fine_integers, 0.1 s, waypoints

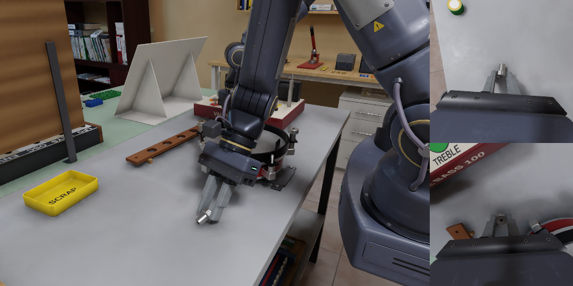R 517 -139 31, -1 0 -100, -95 32 1, 23. L 382 238 23, 14 48 -87, 95 -30 -1, 23. Base. Camera 142 644 369, 45 -80 -40, -87 -50 1
51657,-13906,3059,18216,-25478,-27,2313,38198,23790,2258,-22296,-16377,-5911,2318,0,0,0

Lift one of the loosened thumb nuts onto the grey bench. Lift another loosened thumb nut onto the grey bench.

51660,-13846,3032,18304,-25412,-82,1414,37710,22965,3872,-23697,-17399,-3486,1415,-35,-4,2
